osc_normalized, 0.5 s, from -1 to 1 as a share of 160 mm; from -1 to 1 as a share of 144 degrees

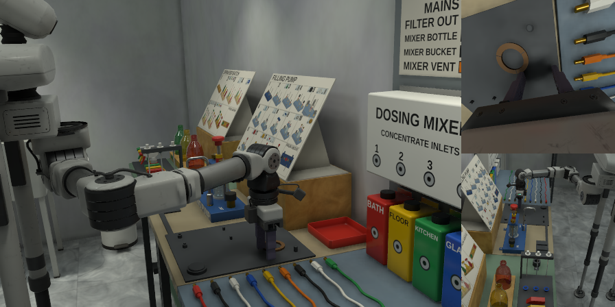R 677 -223 19, 0 1 -100, -1 -100 -1, 53. Base. Camera 316 -1135 485, 29 93 -23, 95 -31 -5

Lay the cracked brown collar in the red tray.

[0.146, 0.162, 0.114, 0.002, 0.000, 0.001, -0.39, 0.000, 0.000, 0.000]
